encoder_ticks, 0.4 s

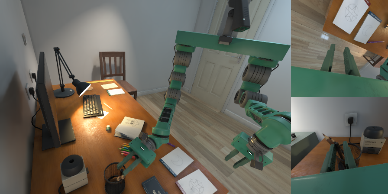R joints -10 28 23 41 99 29 59, 824 -185 121, 97 -24 -10, -22 -96 14, 21. L joints 0 17 77 13 139 144 -67, 560 173 133, -7 -26 -96, -25 -93 27, 26. Torso joints 242. Base. Camera 1071 -3 597, -80 -38 -47, -48 87 11
1930,2362,2304,2515,3173,2379,2722,21,2048,2245,2924,2198,3629,3689,1288,26,242,0,0,2048

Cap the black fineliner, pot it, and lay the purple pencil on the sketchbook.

1911,2210,2432,2595,3276,2430,2598,21,2048,2244,2925,2199,3629,3689,1288,26,242,0,0,2048
